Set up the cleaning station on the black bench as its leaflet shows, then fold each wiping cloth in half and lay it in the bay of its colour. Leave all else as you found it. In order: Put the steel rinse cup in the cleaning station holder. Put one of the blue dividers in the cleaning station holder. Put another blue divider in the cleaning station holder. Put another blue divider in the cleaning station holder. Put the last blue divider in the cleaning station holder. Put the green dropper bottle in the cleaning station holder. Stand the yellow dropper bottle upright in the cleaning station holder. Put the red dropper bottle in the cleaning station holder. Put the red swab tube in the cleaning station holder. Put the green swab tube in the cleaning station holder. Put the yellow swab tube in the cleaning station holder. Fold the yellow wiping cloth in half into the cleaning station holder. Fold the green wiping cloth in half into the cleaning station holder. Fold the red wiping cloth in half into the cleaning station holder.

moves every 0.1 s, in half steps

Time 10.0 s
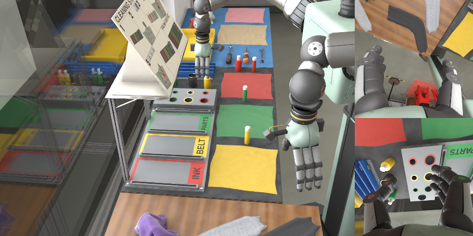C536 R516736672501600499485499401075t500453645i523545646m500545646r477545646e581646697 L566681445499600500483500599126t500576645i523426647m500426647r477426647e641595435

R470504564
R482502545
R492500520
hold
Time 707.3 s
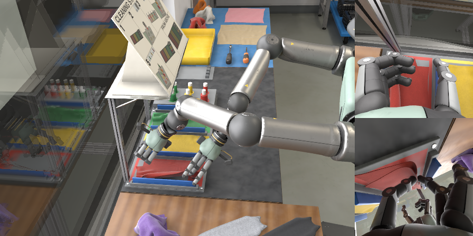C536 R498766533436574478489462408000t500497643i523585642m500514647r477588641e580678606 L448753547432573509513500599043t500556650i523489608m500495617r477489608e541681482

Lt500512497
Lt500512497m500502501
Lt500512496m500501501
Lt500512496m500500502
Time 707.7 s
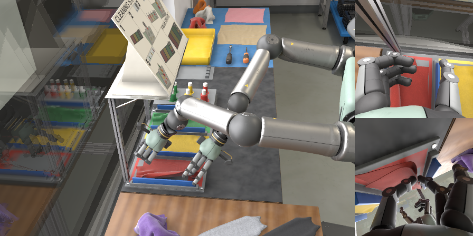C536 R498766533436574478489462408000t500497643i523585642m500514647r477588641e580678606 L448753547432573509513500599055t500570647i523489608m500498619r477489608e541681482

Lt500511495
Lt500510495m500499502
Lt500508496m500499502
Lt500508495
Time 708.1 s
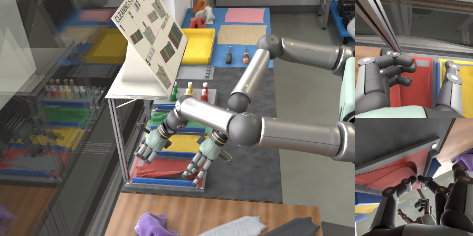C536 R498766533436574478489462408000t500497643i523585642m500514647r477588641e580678606 L448753547432573509513500599067t500581642i523489608m500497621r477489608e541681482

Lt500507496m500499502
Lt500507496m500503501
Lt500507495m500501501
Lt500506496m500496503
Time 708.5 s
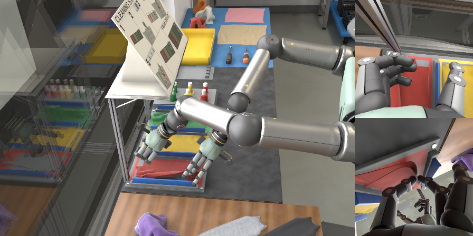C536 R498766533436574478489462408000t500497643i523585642m500514647r477588641e580678606 L448753547432573509513500599073t500589637i523489608m500498623r477489608e541681482

Lt500505496m500496503
Lm500496503
Lm500496503
Lt500501499m500496503
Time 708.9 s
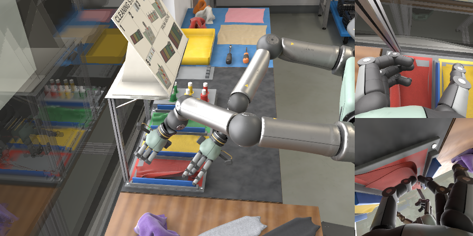C536 R498766533436574478489462408000t500497643i523585642m500514647r477588641e580678606 L448753547432573509513500599084t500594634i523489608m500492627r477489608e541681482

Lt500499501
Lt500498502m500498502
Lm500498502
Lt500501500
Lt500502498m500499502
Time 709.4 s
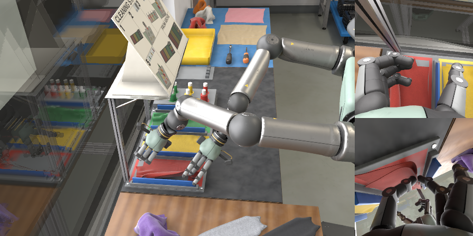C536 R498766533436574478489462408000t500497643i523585642m500514647r477588641e580678606 L448753547432573509513500599086t500593635i523489608m500489630r477489608e541681482

Lt500504497m500499502
Lm500499502
Lt500501499m500499502
Lt500501499m500498502
Lt500501499
Lt500501500m500498502
Lt500500501
Lt500501500
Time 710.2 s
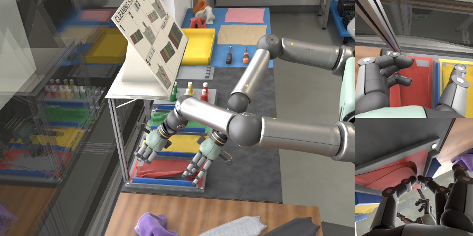C536 R498766533436574478489462408000t500497643i523585642m500514647r477588641e580678606 L448753547432573509513500599093t500597632i523489608m500486634r477489608e541681482

Lt500502499m500499502
Lm500499502
Lm500498502
hold
Lt500501499m500498502
hold
Lm500498502
hold
Lm500498501
Lm500498501
Lm500498501
Lm500499501
Lm500499501
